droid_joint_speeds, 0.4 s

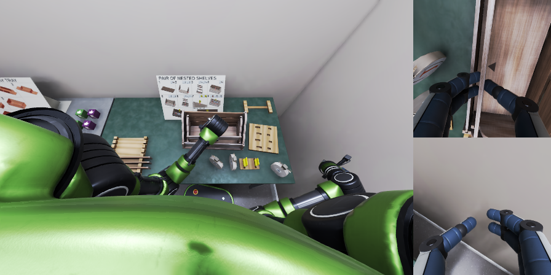R joints 55 -12 126 30 -81 58, 369 -574 190, 34 -72 -61, -66 -64 39, 16, tips 0 -17 145, 12 16 146, -12 16 146. L joints -32 -1 115 -25 -87 -141, 444 44 124, -6 -1 -100, 98 21 -6, 1, tips 0 9 145, 12 -9 147, -12 -9 146. Torso joints 678. Base. Camera 92 12 861, 41 9 -91, 21 -98 0

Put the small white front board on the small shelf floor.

[0.00, 0.00, 0.00, 0.00, 0.00, 0.00, 0.87, 0.000, 0.000, 0.000, 0.000, 0.000, 0.000, 0.000, 0.000, 0.000, 0.02, 0.07, -0.07, 0.06, -0.11, -0.01, 1.00, 0.000, 0.000, 0.000, 0.000, 0.000, 0.000, 0.000, 0.000, 0.000, 0.000, 0.000, 0.000, 0.000]
